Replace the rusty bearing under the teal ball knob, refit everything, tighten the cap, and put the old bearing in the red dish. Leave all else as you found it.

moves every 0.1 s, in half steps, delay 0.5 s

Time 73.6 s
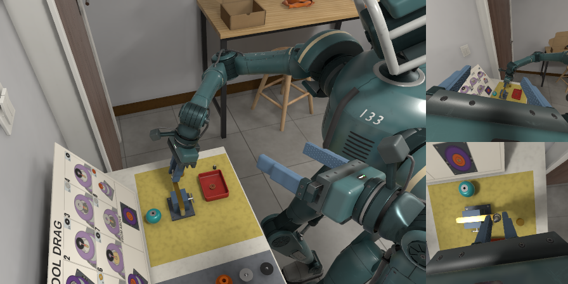C544 R465691417467593487462500593023e507647494 L526594344433511574571538559110e563663301

R461492428500492500517
R459532424500492500500
R461552428500492502500
R466566441500494502500
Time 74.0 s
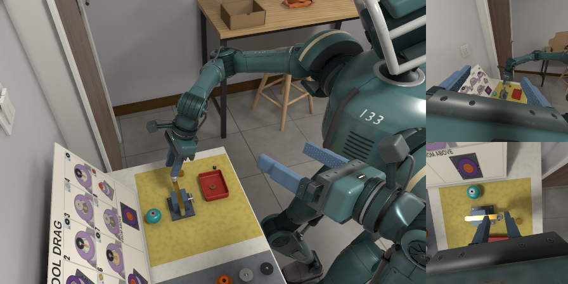C544 R464680415467593486460500592035e506644493 L526594344433511574571538559110e563663301

R472570451500494502500
R483564469498494500500
R491548482
R496526494
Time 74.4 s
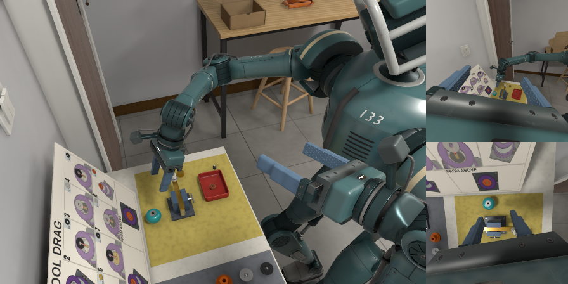C544 R456680401468594484455500589057e500642480 L526594344433511574571538559110e563663301

R500510498
hold
hold
R500522500
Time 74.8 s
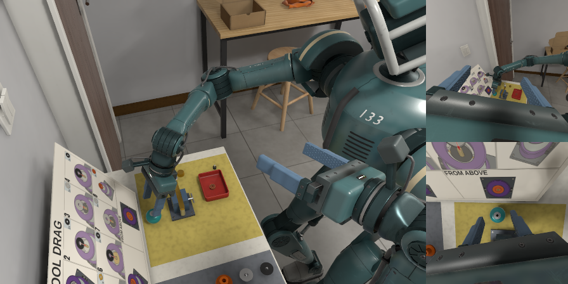C544 R451693392469593483451500587057e500647469 L526594344433511574571538559110e563663301

R500544500
R500554500
R498546500
R500528500
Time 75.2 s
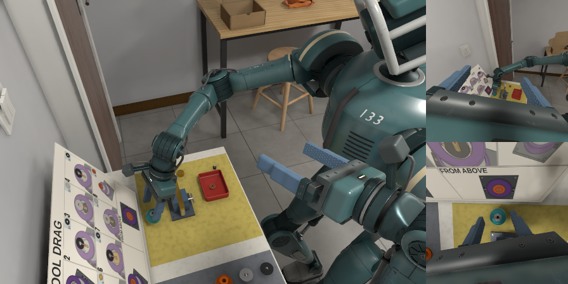C544 R451695391469593483451500587057e500649468 L526594344433511574571538559110e563663301

hold
hold
hold
R498500500500500500481
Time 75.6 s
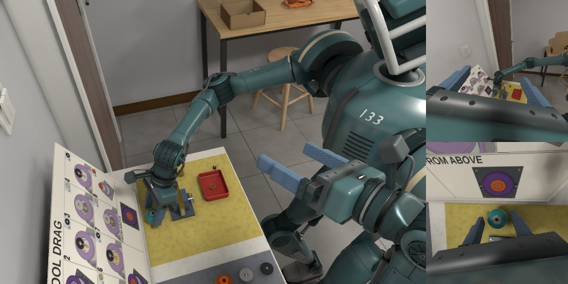C544 R451704391469593483451500587057e501652468 L526594344433511574571538559110e563663301

hold
R500500500
hold
R500496500
R500476500
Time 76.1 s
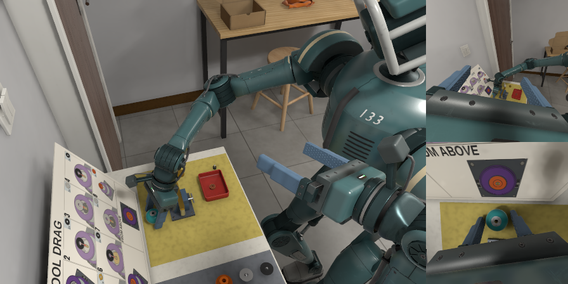C544 R451706391469593482451500587057e502653468 L526594344433511574571538559110e563663301

R502452502
R506430512500504500500
R511418524502508500500
R518416537502508500500
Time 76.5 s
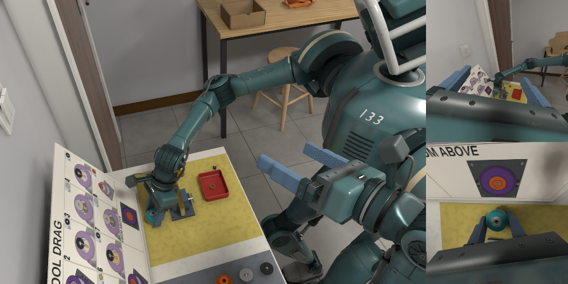C544 R451706391469593482451500587043e502653468 L526594344433511574571538559110e563663301

R526420549500508500500
R534432561500508500500
R537442569500508500500
R539464574502506500500
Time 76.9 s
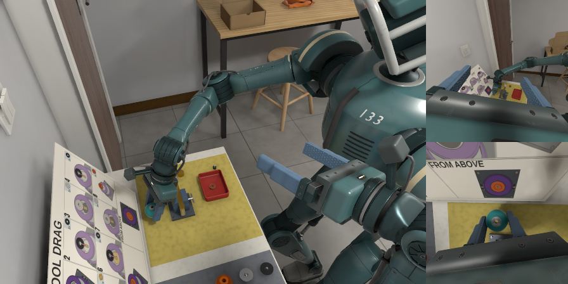C544 R452698392468593483452500587043e501650469 L526594344433511574571538559110e563663301

R539484572500506498500
R528510551500506498500
R515524527
R506522508
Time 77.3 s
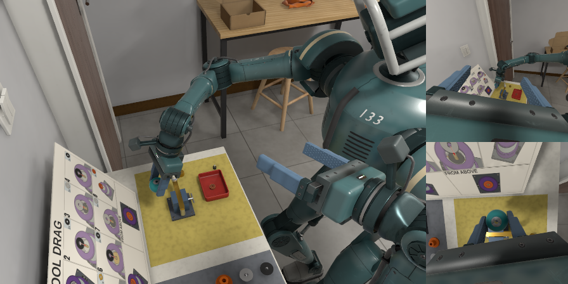C544 R457681402467593485457500590043e501644479 L526594344433511574571538559110e563663301

hold
hold
hold
R498514500
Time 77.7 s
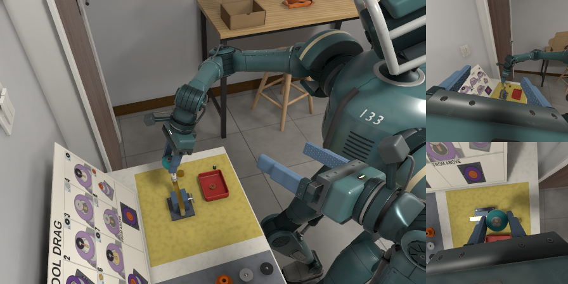C544 R464677416466593486461500592043e505642493 L526594345433511574571538559110e563663301

R498526500
R500532500
R500528500
R500524500
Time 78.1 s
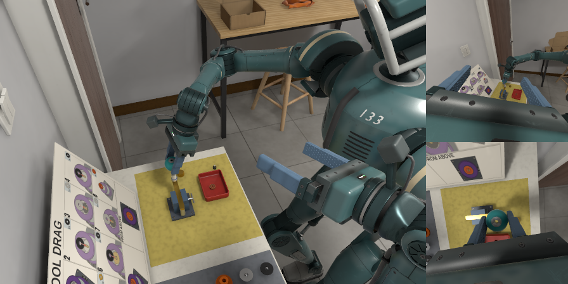C544 R465680417467593486461500592043e506643494 L526594344433511574571538559110e563663301

R500518500
R500510500
hold
hold
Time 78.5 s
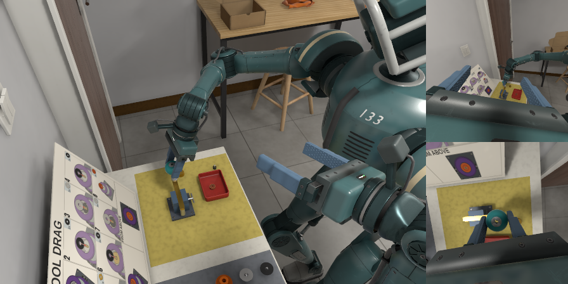C544 R465685417467593486461500592043e506645494 L526594344433511574571538559110e563663301

R500510500
R500518500
R500520500
R500514500
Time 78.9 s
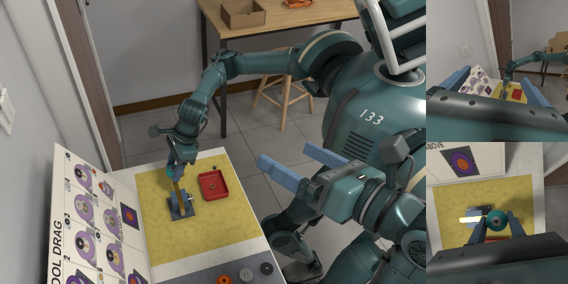C544 R465688417467593486461500592043e507647494 L526594344433511574571538559110e563663301

R500508500
R500504500
hold
hold
R500500500500500500510
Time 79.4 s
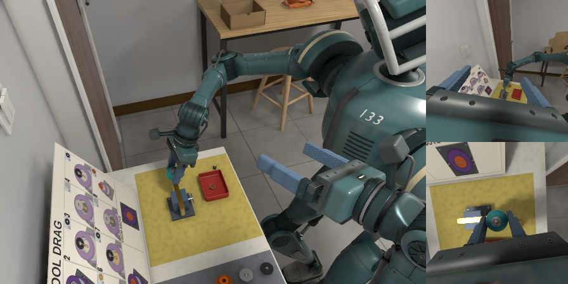C544 R465691417466593486461499592043e507648494 L526594344433511574571538559110e563663301

hold
hold
hold
R500492500502498500500
R502480502506490498500e492480498
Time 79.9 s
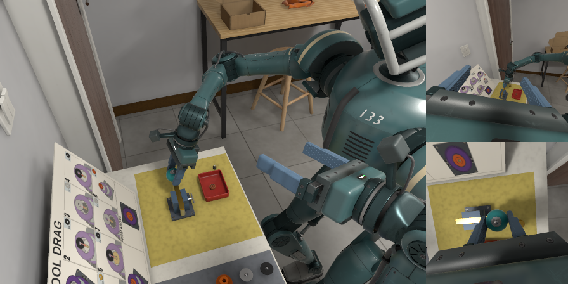C544 R465692417466593486461499592043e507648494 L526594344433511574571538559110e563663301

R502464504510482494497
R502452512512476492500
R505448520512472490492
R505450532514470489500
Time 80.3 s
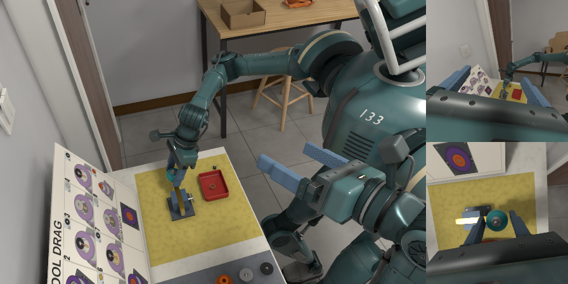C544 R465692417466593487461499592053e507648494 L526594344433511574571538559110e563663301

R506470542514470489495
R506498550512468490500
R506528548512470490495
R506546540512470490500
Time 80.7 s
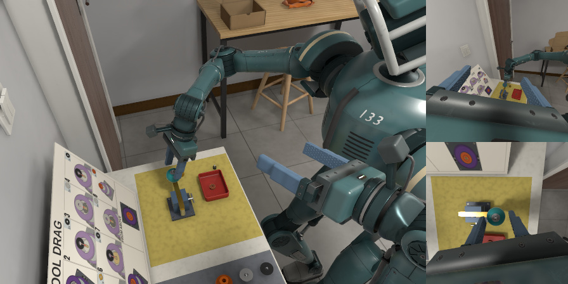C544 R465684418472595489449495586046e506643494 L526594344433511574571538559110e563663301

R505556528510468488500
R503560520510468488500
R503560514508470488500
R504558508508470488500
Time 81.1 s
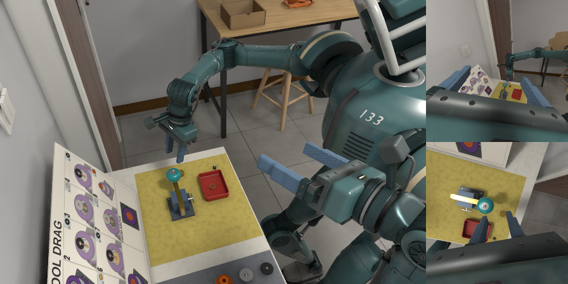C544 R467680427482598493431492572036e506639497 L526594344433511574571538559110e563663301

R504550506506474490500
R502538502504480494500
R500522502502488496500
R502510500
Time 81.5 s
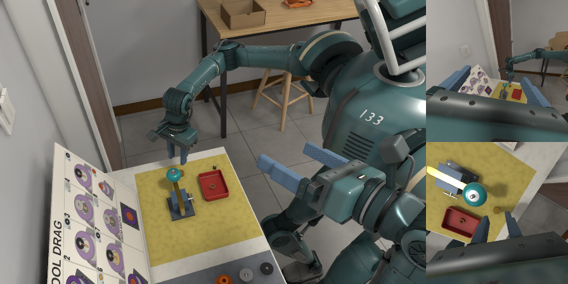C544 R467691433491600497416494554035e508641500 L526594344433511574571538559110e563663301

hold
R500500500
hold
R498506500
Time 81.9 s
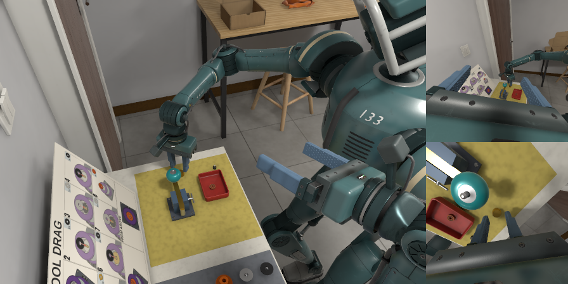C544 R468701434498600500408498539035e508645498 L526594344433511574571538559110e563663301

R500520500
R500532500
R500532500
R500522500
hold
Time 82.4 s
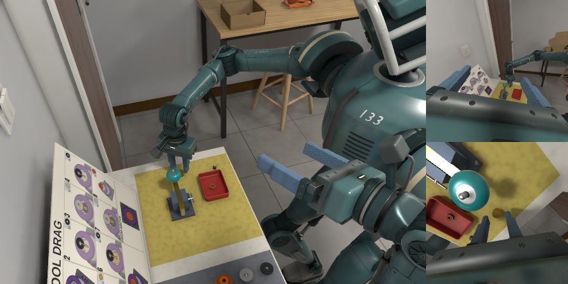C544 R468701434499600500408499538035e508645497 L526594344433511574571538559110e563663301

hold
hold
R500500500500500500465
hold
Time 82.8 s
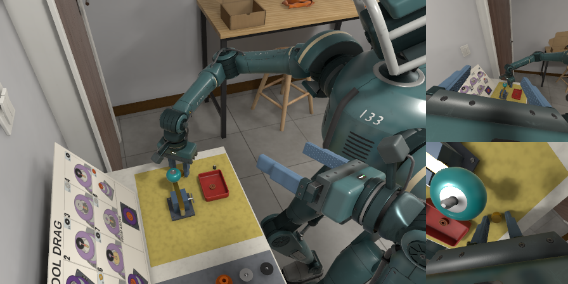C544 R468707434499600500408499538035e508647497 L526594344433511574571538559110e563663301

hold
hold
hold
hold
R500490500500498500500
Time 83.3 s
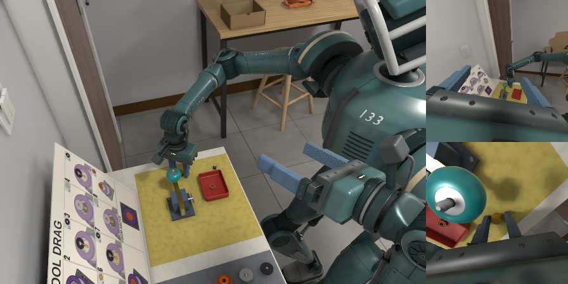C544 R468708434499600500408499538029e508647497 L526594344433511574571538559110e563663301

R500470500500496500500
R500450498500488500500
R500442494500476500500
R500438490500468500500
R497436486500464500500
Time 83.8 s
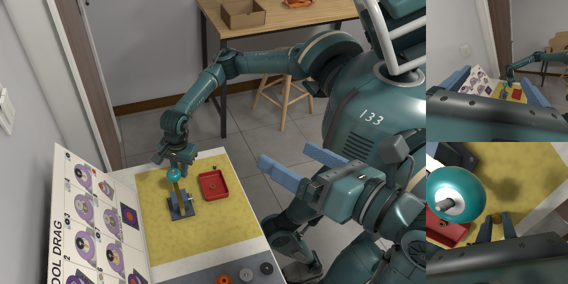C544 R468708434499600500408499538022e508647497 L526594344433511574571538559110e563663301

R497436478500464500500
R497440472500464500500
R495446466502466500500
R494450460502466498500
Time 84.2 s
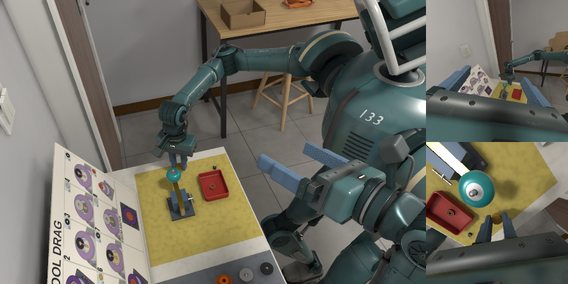C544 R468698433498600500404498527022e507644497 L526594344433511574571538559110e563663301

R494462454500466500500
R494480450500466500500
R494502458500472500500
R497518476500480500500
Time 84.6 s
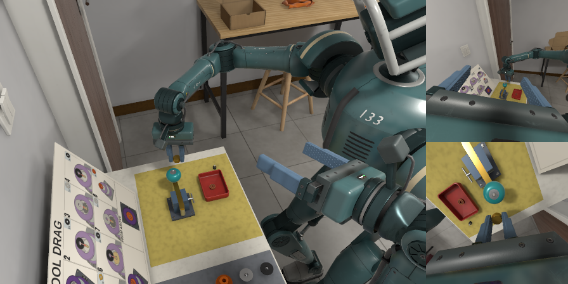C544 R467685428498600500400498501022e505639494 L526594344433511574571538559110e563663301

R500522494498488500500
R500512500
hold
hold
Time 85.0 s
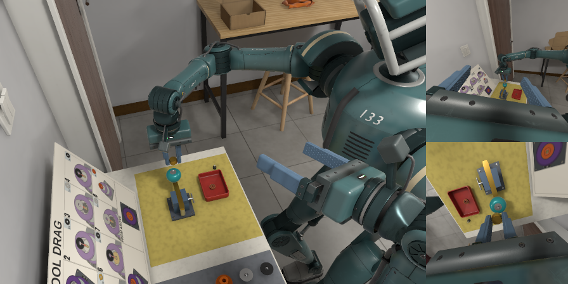C544 R466678419499600501403499477022e501636485 L526594344433511574571538559110e563663301

hold
R500506500
R500512500
R500516500
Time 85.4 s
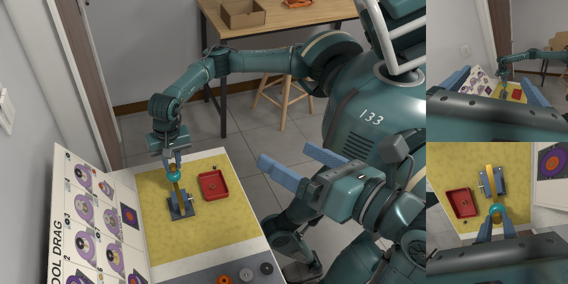C544 R466681417499600500405499470022e500637483 L526594344433511574571538559110e563663301

R500514500
hold
R500504500
hold
hold
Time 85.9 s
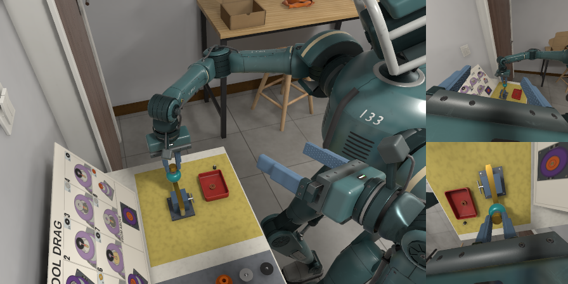C544 R466682417499600500405499470022e500637483 L526594344433511574571538559110e563663301

R500502500502546500500
R500502500502592500500
R500502500500616500500
R500502502500618500500
R500502502500616500500
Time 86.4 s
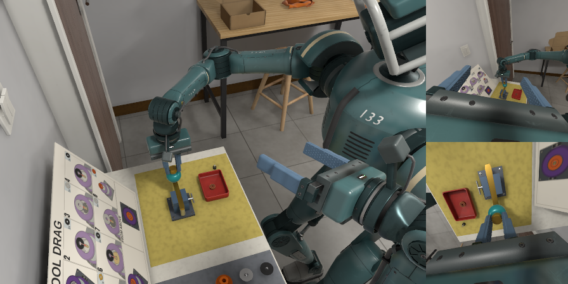C544 R466684417499600500405499470022e500638483 L526594344433511574571538559110e563663301

R500502502500616500500
R500502502500616500500
R500502502500616500500
R500502502500618500500
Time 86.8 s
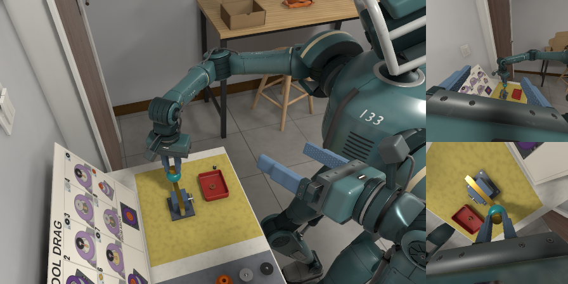C544 R466684417499600500405499531022e500639482 L526594344433511574571538559110e563663301

R500502500500616500500
R500502500500618500500
R500502500500616500500
R500502500500618500500
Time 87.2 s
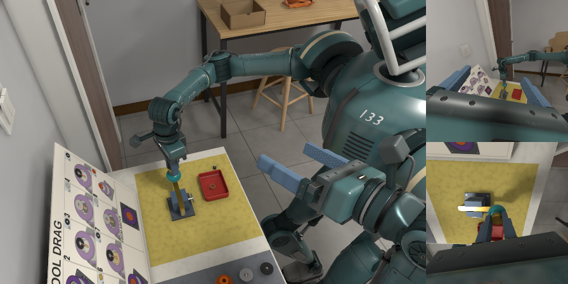C544 R466684417499600500459500591022e501641482 L526594344433511574571538559110e563663301

R500502500500618500500
R500502500500616500500
R500502500500612500500
R500502500500594500500
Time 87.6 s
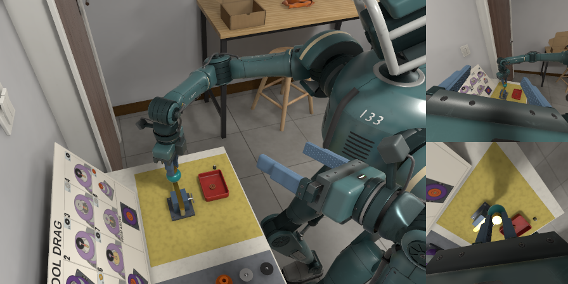C544 R466684417499600500539500592022e501643482 L526594344433511574571538559110e563663301

R500502500500572500500
R500502500500540500500
R500502500500516500500
hold
